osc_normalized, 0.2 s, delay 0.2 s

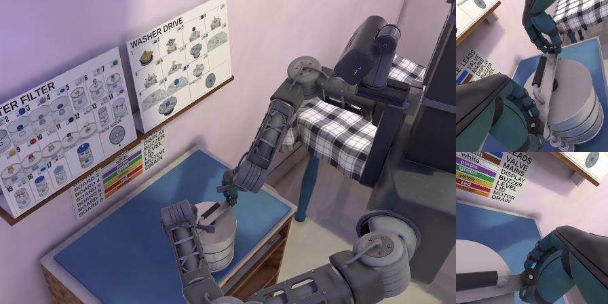R 467 -91 197, 0 0 -100, 58 -82 0, 27, tips 15 25 125, 25 67 126, 6 68 125, -10 42 56. L 525 90 198, 0 1 -100, -31 95 0, 28, tips 15 -25 124, 24 -67 125, 6 -68 125, -10 -43 56. Base. Camera 156 933 1390, 23 -69 -68, -93 -37 7

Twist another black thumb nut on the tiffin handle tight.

[0.003, -0.003, 0.003, -0.002, -0.002, 0.498, 0.36, 0.000, 0.000, 0.000, 0.000, 0.000, 0.000, 0.000, 0.000, 0.000, 0.000, -0.002, 0.009, 0.004, 0.001, 0.001, -0.012, -0.002, 0.438, 0.38, 0.000, 0.000, 0.000, 0.000, 0.000, 0.000, 0.000, 0.000, 0.000, 0.000, 0.010, 0.024, 0.000, 0.000, 0.000]
